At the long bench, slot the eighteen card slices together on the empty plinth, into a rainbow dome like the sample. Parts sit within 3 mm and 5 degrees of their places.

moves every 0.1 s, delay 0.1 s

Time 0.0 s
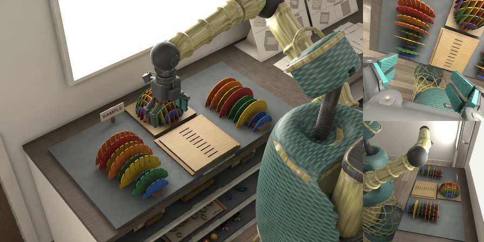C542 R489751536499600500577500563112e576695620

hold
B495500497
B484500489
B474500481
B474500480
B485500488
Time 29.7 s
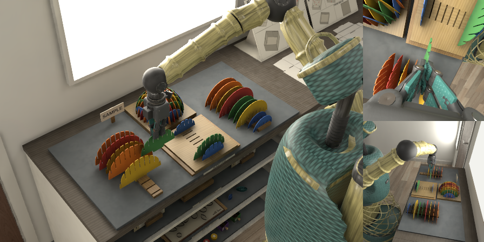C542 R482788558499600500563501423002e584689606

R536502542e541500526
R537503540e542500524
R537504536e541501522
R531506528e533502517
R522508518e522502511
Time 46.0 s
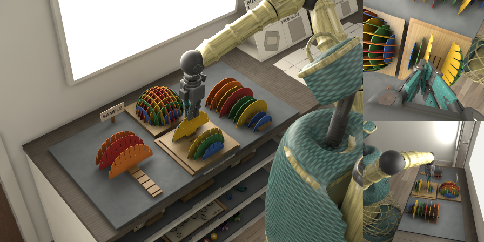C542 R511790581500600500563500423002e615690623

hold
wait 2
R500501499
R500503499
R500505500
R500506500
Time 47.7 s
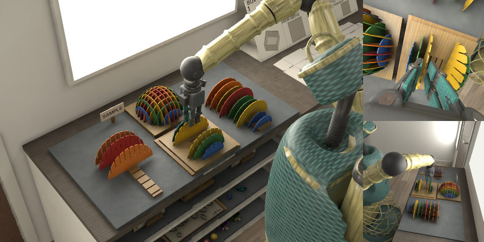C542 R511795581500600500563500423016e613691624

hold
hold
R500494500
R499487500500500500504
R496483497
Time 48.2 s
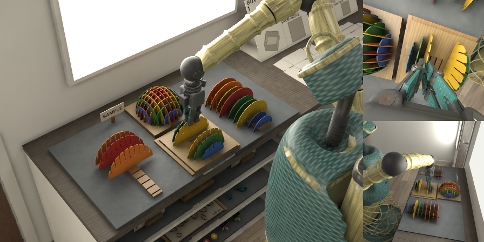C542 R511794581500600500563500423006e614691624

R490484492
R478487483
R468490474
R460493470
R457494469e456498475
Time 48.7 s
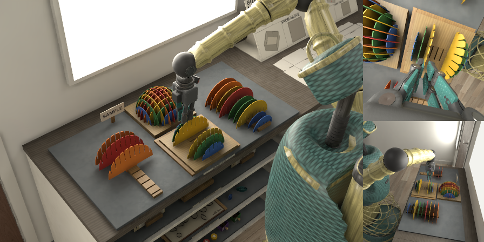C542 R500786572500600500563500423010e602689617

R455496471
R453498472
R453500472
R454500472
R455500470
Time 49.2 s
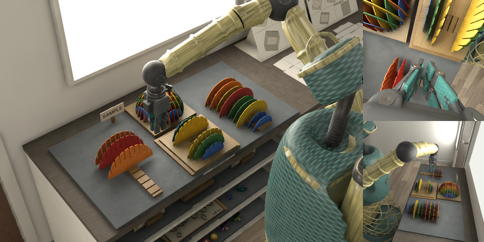C542 R478785559500600500563500423010e582691606

R457500469e461510468
R463501472
R472502478
R484506487
R493509495
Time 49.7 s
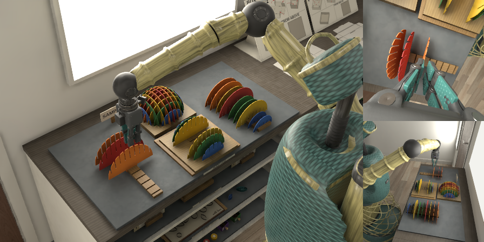C542 R457785544500600500563500423010e563697591

R498507499
hold
hold
hold
R501503500
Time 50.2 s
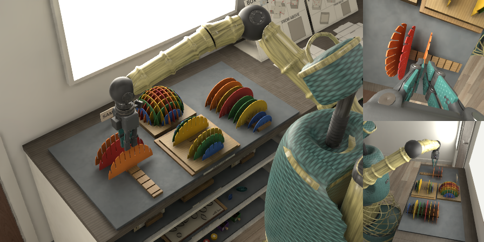C542 R455788542500600500563500423010e561698590

R501508500
R500512500
R500514499
R501512499
R501509498
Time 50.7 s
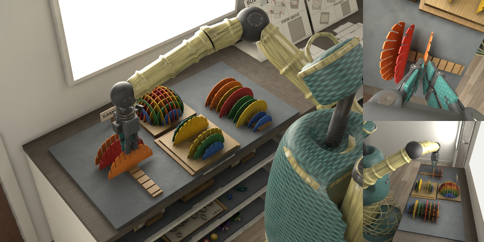C542 R455794542500600500563500423010e560701591

R501505499
hold
hold
R500500500500500500490
hold
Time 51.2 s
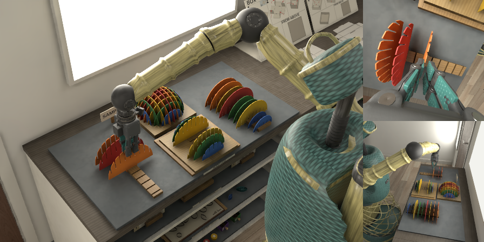C542 R455795542500600500563500423010e559701591

hold
hold
R500498500
R500493500
R501487500
R506481504
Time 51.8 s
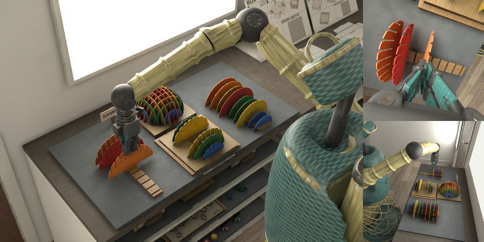C542 R455794542500600500563500423001e560701591

R512476510e516484505
R522471518
R531469522
R538471522
R543475519
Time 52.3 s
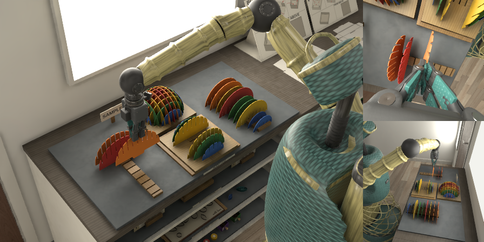C542 R464781549499600500563501423001e571692596

R548482514
R552489510e543481517
R553496508
R553502507
R552509510
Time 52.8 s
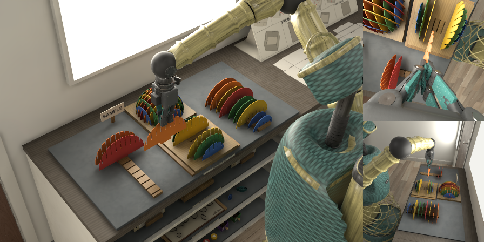C542 R493773556499600500563501423001e599681609

R550514515
R545518521
R540522524
R530523521
R520520515
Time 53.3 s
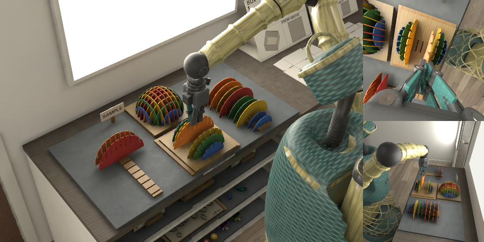C542 R516780565499600500563501423002e616682618

R509516507501500499500
R503512502
R500506500
hold
R500500499
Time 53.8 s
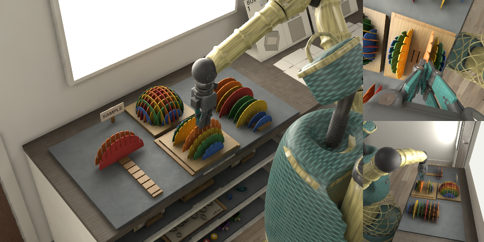C542 R521788569500600500563500423002e619685621

hold
hold
hold
R500501500
R500503499
R500505499
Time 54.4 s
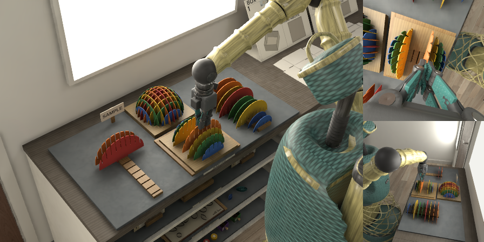C542 R521789569500600500563500423002e619685621

R500506500
R500506500
R500506500
R500505500
R500505500500500500510
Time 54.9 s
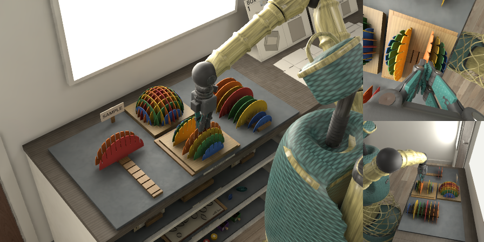C542 R521792569500600500563500423002e617686622

R500504500
hold
R500500499
hold
R500500500500500500492
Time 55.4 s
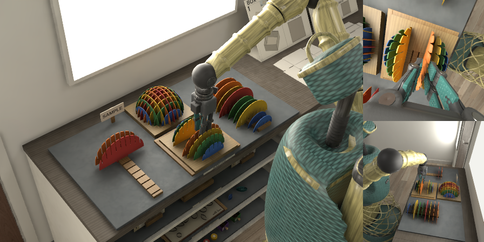C542 R521793569500600500563500423016e617687622

hold
hold
hold
hold
hold
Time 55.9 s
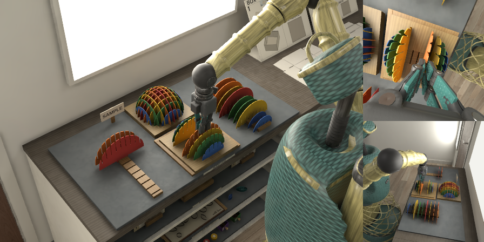C542 R521793569500600500563500423006e617687622

hold
hold
hold
hold
R500494499
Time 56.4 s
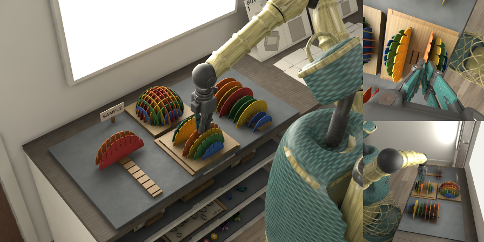C542 R521793569500600500563500423006e617687622

R499488499500500500504
R496484497e502492494
R492485493
R481489485
R469493480
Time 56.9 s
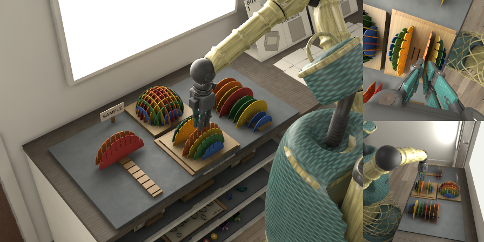C542 R517786565500600500563500423010e615684618

R458496481
R452497486
R450497496
R449498505
R450500512
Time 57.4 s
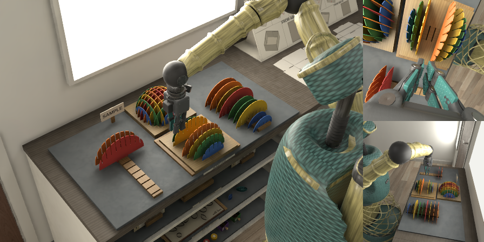C542 R495784560500600500563500423010e597686612

R450501515
R450501517e468516490
R450500516e468516488
R449500511e466518485
R449501504e463520481
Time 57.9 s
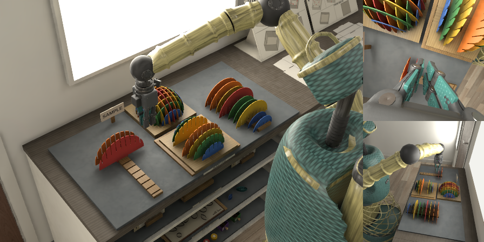C542 R465784568501600500563499423010e575698605

R450501493e462519476
R453501484e462517472
R462501481e468514473
R472503482e476511478
R485506488
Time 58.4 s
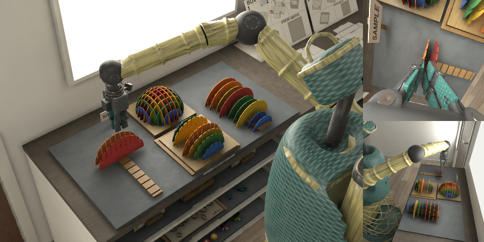C542 R444785562501600500563499423010e559706594

R494508495
R499506499
hold
hold
hold
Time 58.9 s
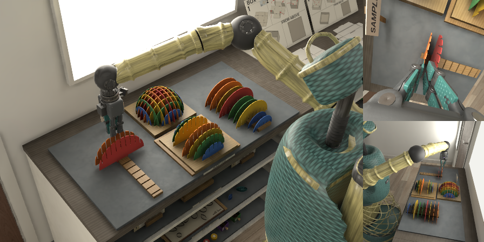C542 R441787560500600500563500423010e555708591

R500504501
R500508501
R500512500
R501514499
R501513499
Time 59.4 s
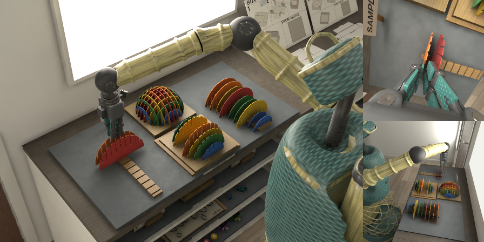C542 R441791560500600500563500423010e554710592

R501509499
R501504499
hold
hold
R500500500500500500490
hold
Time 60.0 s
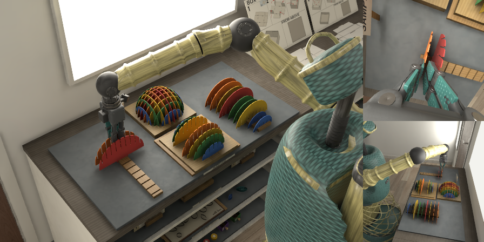C542 R441795560500600500563500423010e554711592

hold
hold
R500498500
R500493500
R501486501
R506477505
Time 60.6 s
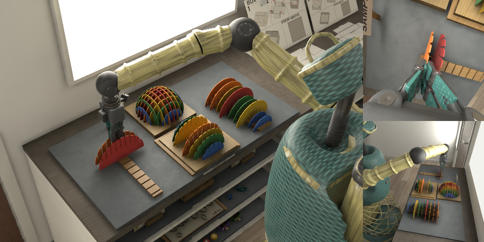C542 R441793560500600500563500423001e554710592

R512470510
R519463516e523477511
R526459520e529474514
R534460519e535473517
R540465515e539474518
